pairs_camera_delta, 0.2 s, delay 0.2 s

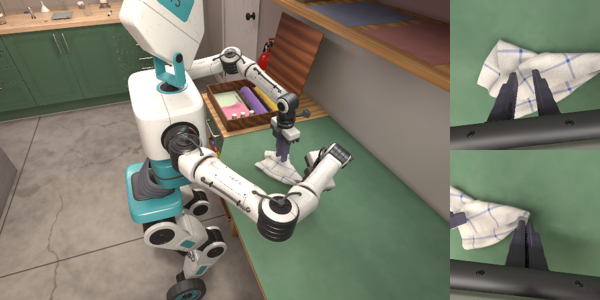R 294 131 1014, -11 44 89, 20 89 -41, 2. L 235 26 1127, 5 74 67, 42 59 -69, 26. Base. Camera 812, -1 -75 -66

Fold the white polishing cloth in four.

R: position x=+0 y=+0 z=+0 rotation rx=+0.0 ry=+0.0 rz=+0.0 grip=-1 | L: position x=+8 y=+26 z=+17 rotation rx=+0.0 ry=-0.8 rz=-1.3 grip=-1 | base forward=+0 left=+0 turn_left=+0.0
